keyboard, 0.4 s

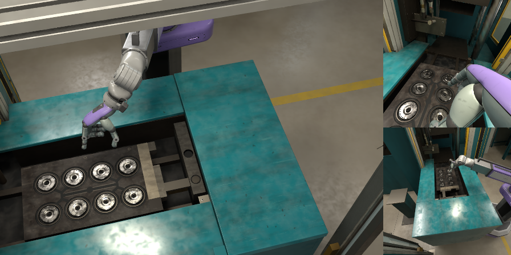R -273 1207 781, 6 88 -47, -100 2 -9, 47, tips 15 2 122, 15 93 121, 7 36 86, -8 31 78, -18 32 70. Base. Camera 1475, 1 82 57, 100 -1 0

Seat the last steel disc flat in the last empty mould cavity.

> d55 r15 w54 e1
